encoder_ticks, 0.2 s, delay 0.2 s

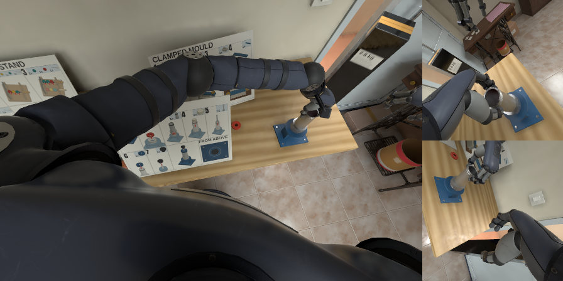R joints 31 57 -19 74 89 -68 -79, 579 -462 263, 30 -14 -95, 42 91 0, 55, tips 15 11 125, 24 82 126, 6 81 125, -10 40 66, -21 39 59. L joints 66 -10 -90 54 64 -43 6, 539 -224 184, 0 0 -100, -48 88 0, 38, tips 17 -18 124, 24 -72 125, 7 -72 125, -10 -43 56, -22 -42 51. Torso joints 893. Base. Head 18 68. Camera 105 17 759, 36 12 -93, 31 -95 0
2405,2700,1830,2888,3061,1272,1147,55,15,11,125,24,82,126,6,81,125,-10,40,66,-21,39,59,2795,1930,1029,2661,2773,1556,2122,38,17,-18,124,24,-72,125,7,-72,125,-10,-43,56,-22,-42,51,893,0,0,2048,2253,2822

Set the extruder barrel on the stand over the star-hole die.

2405,2700,1830,2889,3061,1272,1148,56,16,11,125,24,82,126,6,81,125,-10,40,66,-21,39,59,2791,1876,1099,2484,3075,1486,1555,23,18,-41,119,23,-59,122,6,-63,123,-10,-43,55,-21,-41,51,893,0,0,2048,2253,2822
